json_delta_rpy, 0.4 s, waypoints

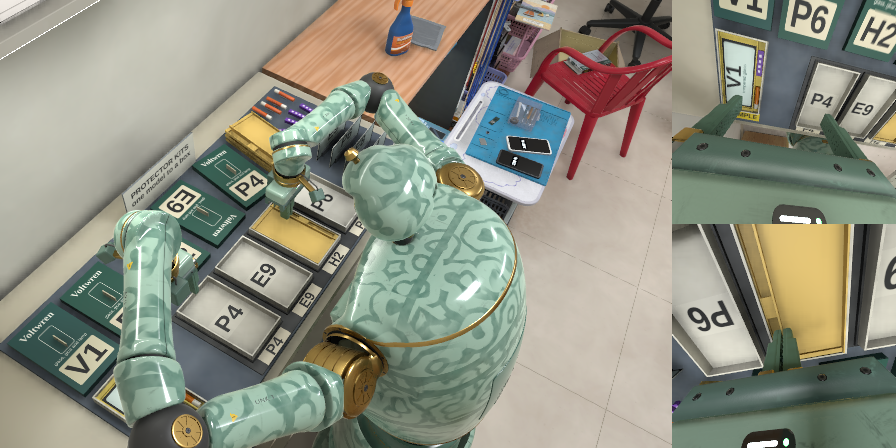R 458 -110 861, 0 -1 -100, -1 100 -1, 1. L 444 284 998, -4 0 -100, 0 -100 0, 110. Base. Camera 31 617 1898, 24 -58 -78, -86 -50 11

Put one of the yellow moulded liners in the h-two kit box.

{"right": {"position": {"x": 0.0, "y": -0.5, "z": -9.4}, "grip": 0.00}, "left": {"position": {"x": 0.2, "y": 0.2, "z": -0.1}}, "base": {"forward": 0.2, "left": 0.2, "turn_left": 0.0}}
